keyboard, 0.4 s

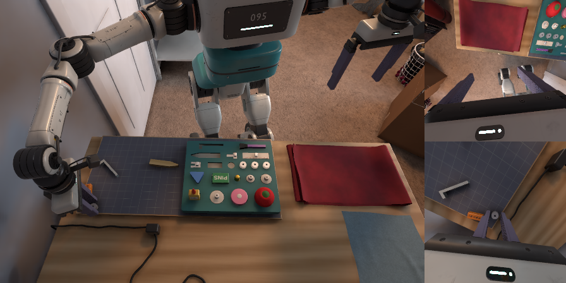R -349 675 232, 0 100 0, 34 0 -94, 30. L 393 452 510, 0 100 0, -97 0 -23, 128. Camera 702, 0 83 56, 100 0 0

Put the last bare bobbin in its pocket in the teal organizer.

R> d1 r5 x17
